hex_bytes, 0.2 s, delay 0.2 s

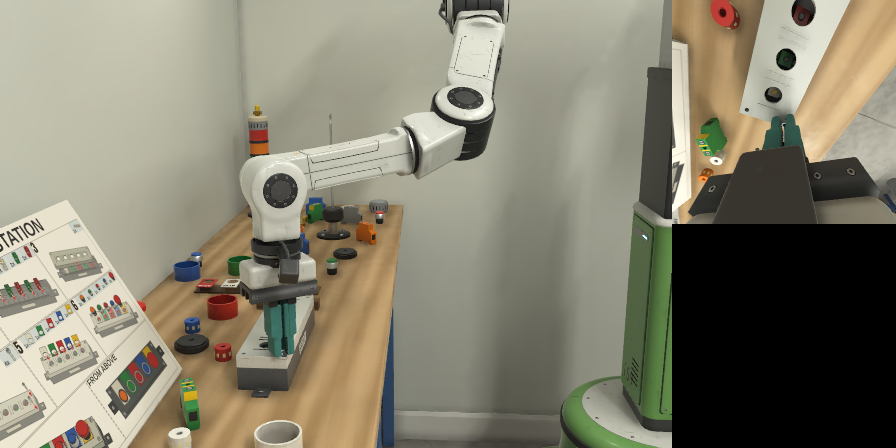R -87 392 924, 0 100 0, 91 0 42, 8. Base. Camera 459, -1 23 97, 100 3 0

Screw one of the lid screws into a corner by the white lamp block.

8007FE7F5803803D10FEF800800800
